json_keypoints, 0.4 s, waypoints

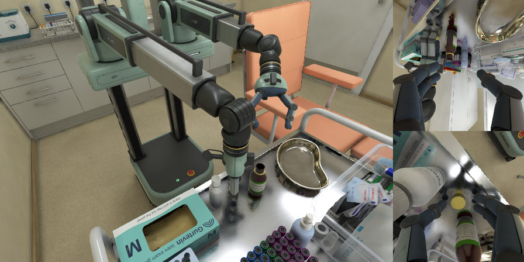R 732 -80 813, 3 0 -100, -74 68 -2, 51, tips 0 -32 145, 12 36 147, -12 37 146. L 706 69 955, 62 -54 -57, 65 76 -1, 70, tips 0 44 146, 12 -43 146, -12 -43 147. Camera 988 -336 1312, -67 39 -63, 54 84 -6
{"right": {"points": [728.1, -80.9, 932.5, 758.4, -104.5, 813.3, 706.1, -56.4, 811.8], "thumb": [0.0, -31.7, 145.4], "index": [11.5, 36.3, 146.6], "middle": [-11.5, 36.7, 146.1]}, "left": {"points": [631.2, 133.7, 1023.9, 734.7, 103.2, 954.8, 676.4, 35.0, 956.0], "thumb": [0.0, 44.0, 145.9], "index": [11.5, -42.8, 146.5], "middle": [-11.5, -42.7, 146.8]}}

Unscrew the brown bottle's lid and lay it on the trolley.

{"right": {"points": [695.2, -92.2, 1034.8, 747.6, -114.7, 923.5, 698.5, -65.4, 912.7], "thumb": [0.0, -34.0, 145.3], "index": [11.5, 33.3, 146.5], "middle": [-11.5, 33.3, 146.1]}, "left": {"points": [631.0, 133.9, 1024.2, 734.6, 103.5, 955.1, 676.0, 34.8, 956.5], "thumb": [0.0, 44.4, 145.9], "index": [11.5, -43.2, 146.5], "middle": [-11.5, -43.1, 146.8]}}
